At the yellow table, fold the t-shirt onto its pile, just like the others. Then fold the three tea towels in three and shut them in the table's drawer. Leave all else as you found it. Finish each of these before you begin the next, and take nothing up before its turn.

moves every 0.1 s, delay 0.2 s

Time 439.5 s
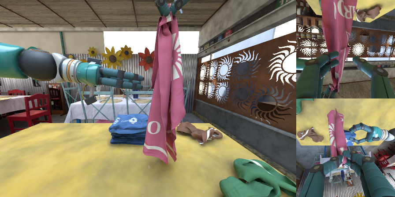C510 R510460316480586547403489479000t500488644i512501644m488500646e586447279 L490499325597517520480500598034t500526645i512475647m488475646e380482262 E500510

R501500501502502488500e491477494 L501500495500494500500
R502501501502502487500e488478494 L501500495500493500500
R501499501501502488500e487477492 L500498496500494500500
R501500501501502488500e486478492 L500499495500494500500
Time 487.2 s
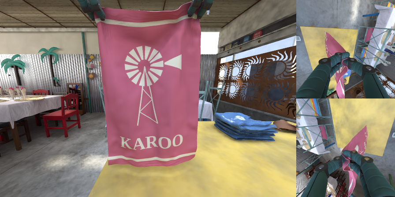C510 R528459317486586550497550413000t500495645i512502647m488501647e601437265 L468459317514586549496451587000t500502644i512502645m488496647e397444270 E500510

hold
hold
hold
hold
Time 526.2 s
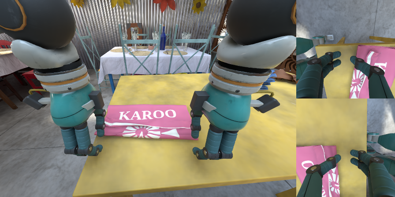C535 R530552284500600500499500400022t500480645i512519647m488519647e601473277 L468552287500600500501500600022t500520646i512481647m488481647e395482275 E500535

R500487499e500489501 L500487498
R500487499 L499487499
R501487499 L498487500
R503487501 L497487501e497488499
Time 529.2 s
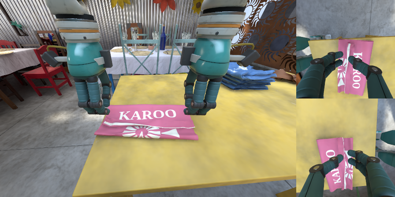C535 R525541302500600499497499400011t500485645i512514647m488514646e594467282 L471541304499600500503500600012t500515646i512486647m488486647e402475280 E500535

R488518512501501500500 L510516513500501500500
R490520509e488509505 L508517510
R493518506 L506517507
R495515504 L504514504
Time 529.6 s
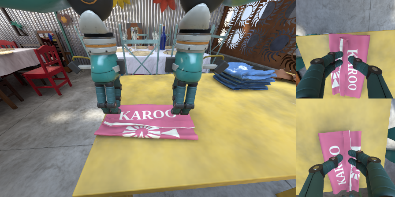C535 R520548307501600500496500400012t500485645i512514646m488514646e587471284 L476548310500600499505501600012t500515646i512486647m488486647e408479282 E500535

R497512503500500501500 L503509503501500500500
R498508502 L502507502
R499504500 L501504501
hold
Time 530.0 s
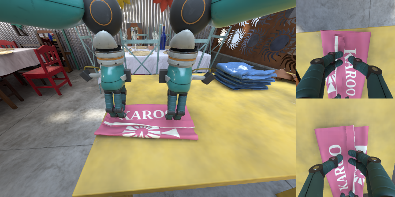C535 R518554309500600500496500400012t500485645i512514646m488514646e585474285 L478553312500600500505500600012t500515646i512486647m488486647e411482283 E500535

hold
hold
hold
R500502500 L500502500
R500505500 L500505499
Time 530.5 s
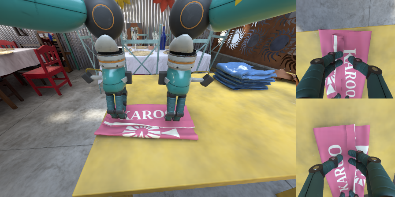C535 R518555309500600500496500400012t500485645i512514646m488514646e585474285 L478554312500600500505500600012t500515646i512486647m488486647e411482283 E500535

R500508500 L500508499
R500510500 L500510499
R500509501 L500509499
R500506501 L500506499
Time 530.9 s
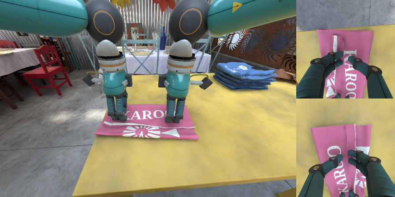C535 R518558309500600500496500400012t500485645i512514646m488514646e585476285 L478557312500600500505500600012t500515646i512486647m488486647e411484283 E500535

R500503500
hold
hold
hold
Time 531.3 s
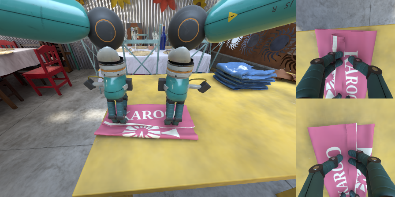C535 R518560309500600500496500400012t500485645i512514646m488514646e584477285 L478558312500600500505500600012t500515646i512486647m488486647e411485282 E500535

R500502500 L500502500
R500503500 L500503500
L500503500
hold
hold
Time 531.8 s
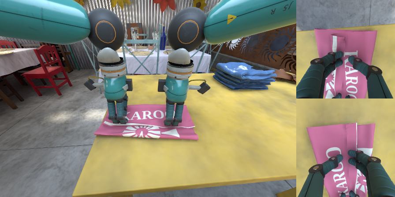C535 R518560309500600500496500400012t500485645i512513646m488514646e584478285 L478559312500600500505500600012t500515646i512486646m488486646e411485282 E500535

hold
R500503500i500501501
R500504500m500501501
hold
Ri500502501 Li500499501
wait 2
R501504499t500491500i500513501m500512501 L500502499t500509499i500489500m500490500
R501504498t500480500i500524501m500523501 L500502498t500520499i500478500m500479500
R500503497t500468499i500535500m500534500 L500502497t500531498i500467499m500468499
R500503495t500469498i500536499m500536498 L500501496t500528499i500465498m500466498
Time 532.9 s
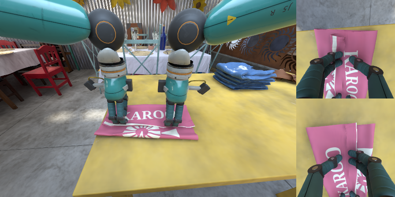C535 R518560309500600500496500400033t500473645i512523646m488523646e584478285 L478559312500600500505500600036t500528645i512475646m488475646e411485282 E500535

R500503495t500481498i500530497m500529497 L499501496t500517500i500471497m500472497
R501503496t500490499i500521498m500520497 L499501497t500511500i500480497m500483498
R501502497t500506501i500496501m500496501 L499501497t500502500i500494499m500501501
R501501497t500520501i500479502m500480502 L499500497t500488500i500515502m500514502
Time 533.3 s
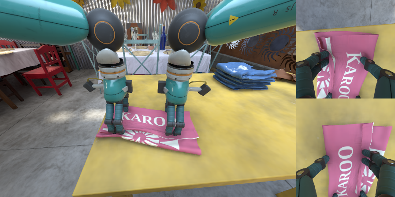C535 R518561307500600500495499400088t500449644i512555644m488554644e585478285 L478559310500600500505500600087t500548644i512443644m488445644e410485282 E500535

R501501496t500529498i500470500m500472500 L499500497t500477499i500526502m500523502
R501502497t500528495i500471498m500473498 L500500497t500470495i500530499m500526499
R501502498i500479497m500480497 L500500497i500522498m500519498
R500501499t500508499i500487499m500488499 L500500497t500489498i500514499m500513498
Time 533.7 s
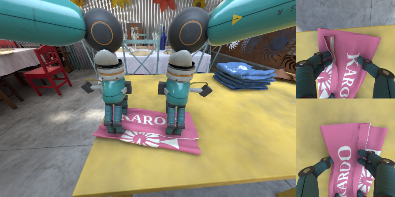C535 R518561305500600499496499400029t500480641i512525644m488525644e585478285 L477559308500600500505500600035t500522642i512470645m488470645e410485282 E500535

R500501498t500501502i500494501m500494501 L500500497t500497502m500507500
R500500497t500498503i500498502m500498502 L500500497t500501503i500503501m500503501
R500500497t500497503i500500502 L500501497t500502502i500501501m500500501
R500501497 L500501496t500502501i500500501m500500501
